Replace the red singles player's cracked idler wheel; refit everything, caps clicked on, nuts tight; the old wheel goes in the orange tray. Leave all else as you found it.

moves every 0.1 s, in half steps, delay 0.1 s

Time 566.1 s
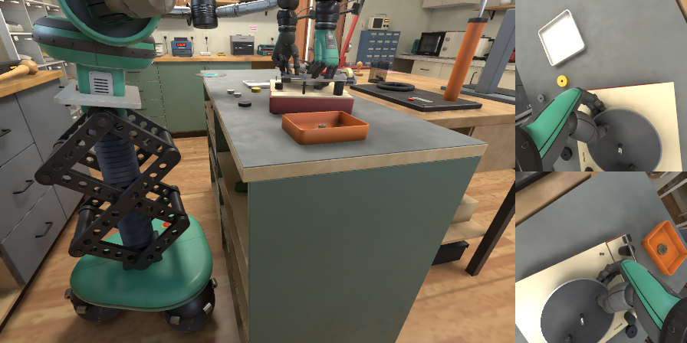C528 R545528461472580553536560429020t515538623i524573626m506573626r490543556l478542551e497474385 L532529486529576443535436432018t515466623i524433625m506434625r490457556l478458551e450483531

hold
L500500500
R498500501
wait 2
R498498501t500505499i499495499m500495499 Lt502495499i499504499m500504498
R498496501t499500500i500500501m500500501 L500496500t499500500i500501500m500499500
Rt500499500i500501500m500501500 L498494501t500501500i500499500
R500494500t500498500i500501500m500501499 Lt500502500i500499500m500499500
R501496497t500497500i500502499m500502499 L496496505t500503500i500498500m500499500
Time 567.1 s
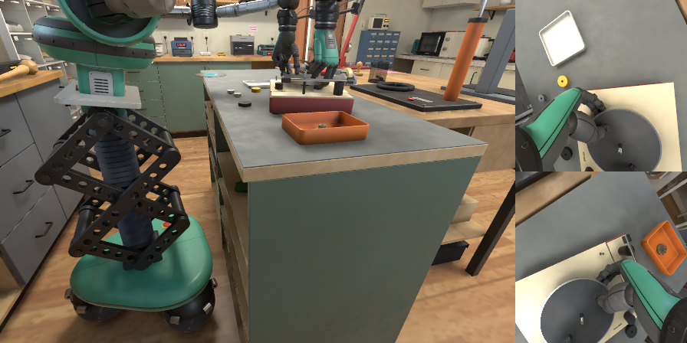C528 R545528462472580553536560428022t515538623i524574626m506575626r490543556l478542551e497474385 L532529486529577443535436432021t515467623i524431626m506432625r490457556l478458551e450483530

R501496494t500497500 L496496508m500498500
R501498494i500501500m500501500 L494496509m500499499
R501498494t500498500 L494498509
R504496495t500491501i500498500m500498500r500499502l500500503 L496496508
